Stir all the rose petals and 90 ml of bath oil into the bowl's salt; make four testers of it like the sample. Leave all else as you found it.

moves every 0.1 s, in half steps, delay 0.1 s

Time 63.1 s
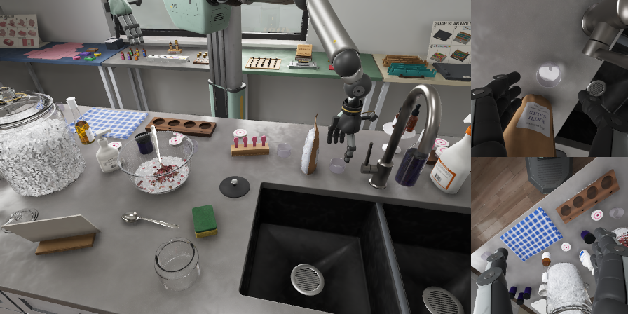C537 R388570551500600501574501433126t500425645i523574647m500574647r477574647e347479613 L588639448500600500509500400088t500554645i523448647m500448647r477448647e556529510

hold
hold
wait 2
L499498506
hold
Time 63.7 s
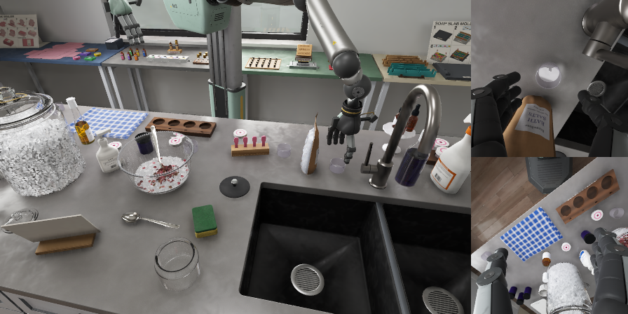C537 R388570552500600501574501433126t500425645i523574647m500574647r477574647e347479613 L588639448500600500509500400088t500554645i523448647m500448647r477448647e556530509

L499496506
hold
hold
hold
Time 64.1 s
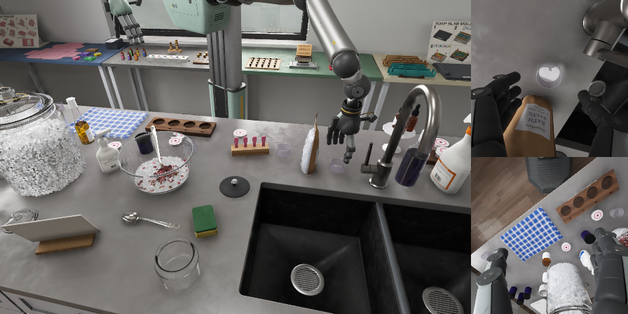C537 R388570552500600501574501433126t500425645i523574647m500574647r477574647e347479613 L588639449500600500509500400088t500554645i523448647m500448647r477448647e556529510

L501514505t500494500i500503500m500503500r500503500
L502534508500498500500t500493500i500504500m500505500r500505500
L502554508i500504500m500505500
L503562506t500497500i500504500m500505500r500505500
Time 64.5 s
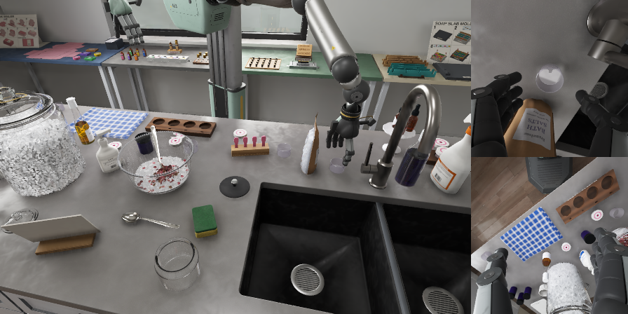C537 R388570552500600501574501433126t500425645i523574647m500574647r477574647e347479613 L589646449500600500510500400079t500549645i523451647m500452647r477452647e555536508

L500556507i500504500m500505500r500505500
L500540507t500499500i500504500m500505500r500505500
L499524506t500498500i500505500m500505500r500505500
L499514506t500497500i500505500m500505500r500505500
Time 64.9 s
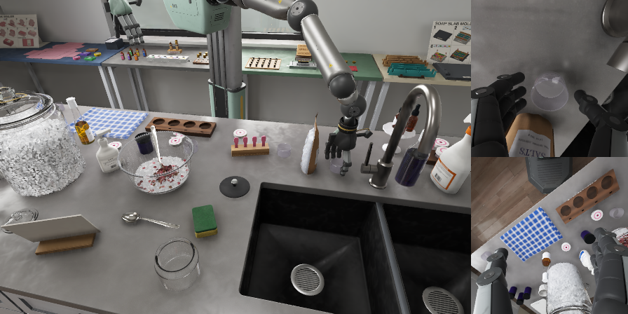C537 R388570551500600501574501433126t500425645i523574647m500574647r477574647e347479613 L589657449500600500510500400073t500548645i523456647m500457647r477457647e552546507

Lt500496500i500505500m500505500r500505500
Lt500496500i500505500m500505500r500505500
Lt500495500i500505500m500505500r500505500
Lt500495500i500505500m500505500r500505500
